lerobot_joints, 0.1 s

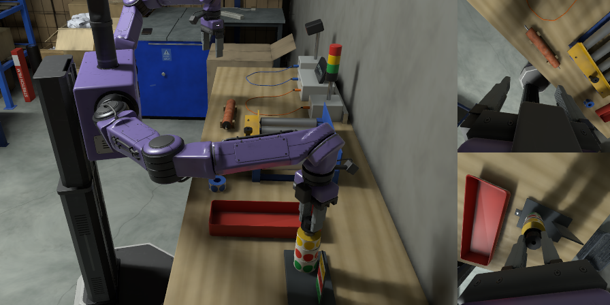R joints 107 70 81 59 -46 -123 -168, 511 -600 1009, 0 0 -100, 34 -94 0, 31. L joints 160 53 44 107 -11 -119 100, 425 273 1151, 0 0 -100, 35 -94 0, 94. Torso joints 718. Base. Camera 180 -1274 1649, 17 83 -53, 98 -20 0
{"right_j1.pos": 106.8, "right_j2.pos": 69.9, "right_j3.pos": 81.1, "right_j4.pos": 59.3, "right_j5.pos": -46.0, "right_j6.pos": -122.7, "right_j7.pos": -168.3, "right_grip.pos": 33, "left_j1.pos": 160.0, "left_j2.pos": 53.0, "left_j3.pos": 44.3, "left_j4.pos": 106.7, "left_j5.pos": -11.2, "left_j6.pos": -118.5, "left_j7.pos": 100.0, "left_grip.pos": 100, "t1.pos": 717.7, "forward.pos": 0.0, "left.pos": 0.0, "turn_left.pos": 0.0}

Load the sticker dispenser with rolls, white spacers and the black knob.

{"right_j1.pos": 106.0, "right_j2.pos": 70.3, "right_j3.pos": 80.9, "right_j4.pos": 59.7, "right_j5.pos": -46.7, "right_j6.pos": -121.2, "right_j7.pos": -169.1, "right_grip.pos": 22, "left_j1.pos": 160.0, "left_j2.pos": 53.0, "left_j3.pos": 44.3, "left_j4.pos": 106.7, "left_j5.pos": -11.2, "left_j6.pos": -118.5, "left_j7.pos": 100.0, "left_grip.pos": 100, "t1.pos": 717.7, "forward.pos": -0.1, "left.pos": 0.0, "turn_left.pos": 0.0}
